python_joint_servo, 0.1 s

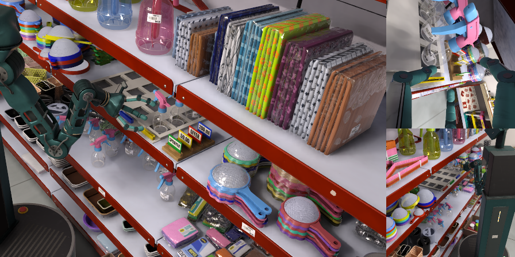R joints -13 22 142 34 -113 71, 530 150 439, 92 14 -36, 31 -83 47, 86, tips 0 -40 152, 63 37 152, -35 20 153. Torso joints 527. Base. Camera 940 -1126 1315, -14 82 -56, 96 25 12
arm.servo_j([-0.225, 0.391, 2.486, 0.588, -1.970, 1.239])
arm.gripper.move(0.086)
arm.move_thumb(0.000, -0.040, 0.152)
arm.move_index(0.063, 0.037, 0.152)
arm.move_middle(-0.035, 0.020, 0.153)
torso.move(0.527)
base.move(0.000, 0.000, 0.000)

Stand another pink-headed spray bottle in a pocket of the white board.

arm.servo_j([0.023, 0.298, 2.489, 0.874, -1.970, 1.085])
arm.move_index(0.064, 0.036, 0.152)
